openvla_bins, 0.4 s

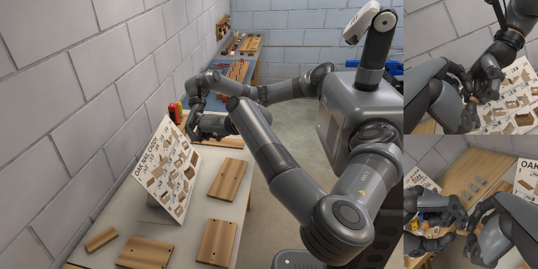R 21 15 912, 63 70 -33, -76 64 -10, 0, tips 17 37 107, 25 54 109, 6 45 64, -14 43 57. L 20 3 892, -16 51 84, 93 37 -5, 6, tips 18 -30 107, 25 -63 109, 6 -44 75, -13 -40 66. Base. Camera 892, -8 -82 -57

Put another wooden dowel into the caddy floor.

128 128 128 128 128 128 0 128 128 128 128 128 128 128 128 128 128 128 128 128 130 131 128 127 128 18 128 128 128 128 128 128 128 128 128 128 128 128 128 128 128
